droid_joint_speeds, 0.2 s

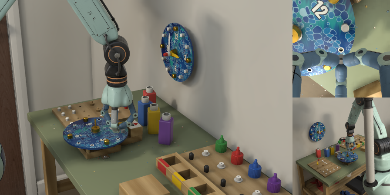R joints 17 25 117 5 30 45, 396 -130 90, 0 0 -100, 40 -92 0, 7, tips 0 -12 132, 10 6 132, -9 5 132. Torso joints 278. Base. Camera -145 -1325 779, 43 81 -41, 88 -47 1

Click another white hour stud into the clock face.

[0.01, 0.09, 0.00, 0.02, -0.09, -0.03, 0.98, 0.000, 0.030, -0.027, -0.035, -0.020, -0.040, 0.030, -0.017, -0.040, 0.000, 0.000, 0.000, 0.00]
